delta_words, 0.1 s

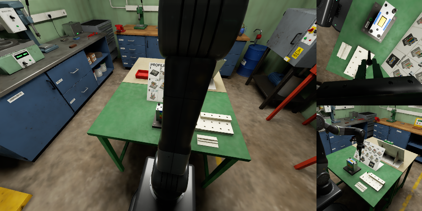R 181 397 525, 1 100 0, -43 1 90, 15. Base. Camera 1538, 0 70 71, 100 0 0

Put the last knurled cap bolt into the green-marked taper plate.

R left 55 up 1 ccw 20 tipleft 1 close 15
